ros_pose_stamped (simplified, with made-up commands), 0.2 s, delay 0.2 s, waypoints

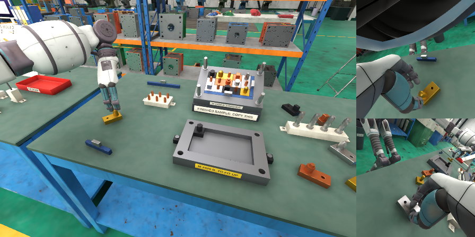R 684 -513 39, 0 0 -100, -30 96 0, 12, tips 22 39 153, 33 72 154, 9 71 155. L 716 429 76, 0 -1 -100, 80 60 -1, 35, tips 22 -31 153, 34 -86 154, 9 -86 154. Base. Camera 260 25 423, 76 23 -61, 29 -96 0
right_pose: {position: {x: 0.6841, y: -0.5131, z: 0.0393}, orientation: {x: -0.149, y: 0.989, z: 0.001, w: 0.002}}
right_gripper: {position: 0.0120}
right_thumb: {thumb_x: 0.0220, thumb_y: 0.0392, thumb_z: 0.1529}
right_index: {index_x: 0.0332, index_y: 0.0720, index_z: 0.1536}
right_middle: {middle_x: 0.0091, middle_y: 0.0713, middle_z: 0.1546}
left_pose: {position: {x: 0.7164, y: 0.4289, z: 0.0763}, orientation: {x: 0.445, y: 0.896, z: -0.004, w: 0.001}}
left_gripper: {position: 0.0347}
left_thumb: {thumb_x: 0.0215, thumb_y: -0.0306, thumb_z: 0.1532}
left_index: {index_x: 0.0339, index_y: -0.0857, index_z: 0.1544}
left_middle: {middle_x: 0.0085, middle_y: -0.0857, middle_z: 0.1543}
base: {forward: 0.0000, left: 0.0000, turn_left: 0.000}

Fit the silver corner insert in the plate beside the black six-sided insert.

right_pose: {position: {x: 0.6842, y: -0.5132, z: 0.0414}, orientation: {x: -0.145, y: 0.989, z: 0.002, w: 0.002}}
right_gripper: {position: 0.0000}
right_thumb: {thumb_x: 0.0241, thumb_y: 0.0633, thumb_z: 0.1449}
right_index: {index_x: 0.0322, index_y: 0.0628, index_z: 0.1507}
right_middle: {middle_x: 0.0081, middle_y: 0.0564, middle_z: 0.1477}
left_pose: {position: {x: 0.7162, y: 0.4281, z: 0.0766}, orientation: {x: 0.445, y: 0.896, z: -0.004, w: 0.001}}
left_gripper: {position: 0.0351}
left_thumb: {thumb_x: 0.0218, thumb_y: -0.0303, thumb_z: 0.1532}
base: {forward: 0.0004, left: 0.0000, turn_left: 0.000}
